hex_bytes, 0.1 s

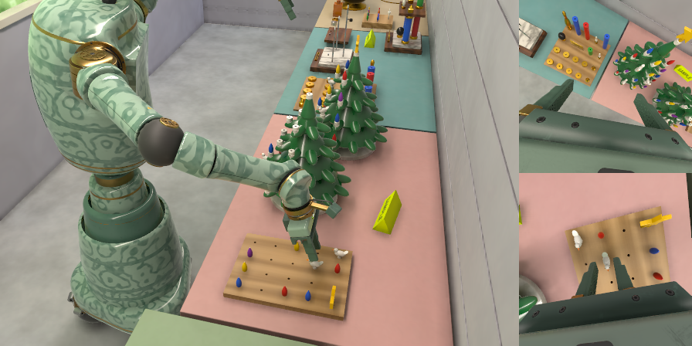R 127 828 823, 30 95 -7, -24 1 -97, 29. L 100 497 1592, 50 87 -1, 0 -1 -100, 110. Base. Camera 901, 0 59 81, 100 1 0

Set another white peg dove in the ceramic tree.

7FD800809800800800BC2800800800800800800000800800800
